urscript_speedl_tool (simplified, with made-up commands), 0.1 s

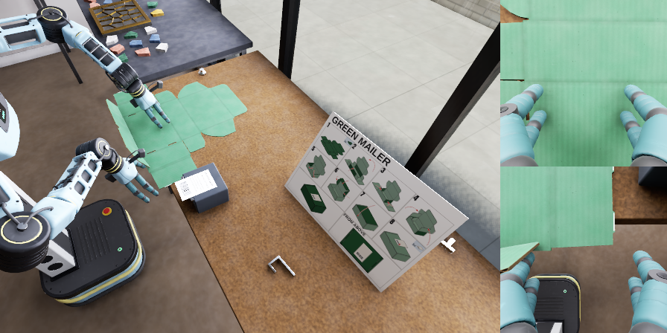R -364 828 576, 32 93 19, 51 0 -86, 112, tips 19 -65 131, 19 66 131, -19 66 131, -19 -66 131. L -378 827 910, 26 95 16, 51 0 -86, 95, tips 19 56 131, 19 -56 131, -19 -56 131, -19 56 131. Base. Camera 1629, 0 79 61, 100 1 0

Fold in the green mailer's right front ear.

right: speedl(in_tool([0.119, -0.062, 0.016, 0.04, -0.17, 0.04]), a=5)
right: rq_move(0)
right: set_thumb([0.000, 0.000, 0.000])
right: set_index([0.000, 0.000, 0.000])
right: set_middle([0.000, 0.000, 0.000])
right: set_ring([0.000, 0.000, 0.000])
left: speedl(in_tool([0.000, 0.000, 0.000, 0.00, 0.00, 0.00]), a=5)
left: rq_move(37)
left: set_thumb([0.000, 0.000, 0.000])
left: set_index([0.000, 0.000, 0.000])
left: set_middle([0.000, 0.000, 0.000])
left: set_ring([0.000, 0.000, 0.000])
set_base([0.000, 0.000, 0.00])
